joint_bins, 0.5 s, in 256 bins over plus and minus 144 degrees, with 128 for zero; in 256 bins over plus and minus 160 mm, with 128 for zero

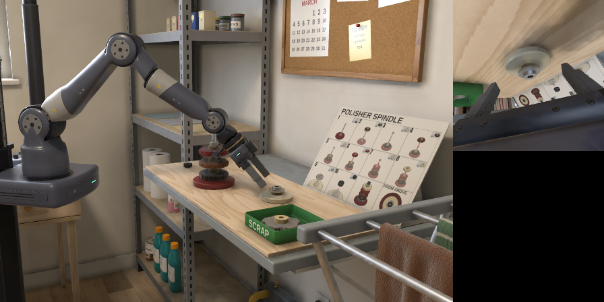R joints -3 57 65 1 17 -1, 762 42 916, 65 4 -76, -6 100 0, 110. Torso joints 511. Base. Camera 950 -1282 1277, -22 95 -21, 97 22 0

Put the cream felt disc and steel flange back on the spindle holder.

128 134 121 128 129 128 255 128 128 128 128
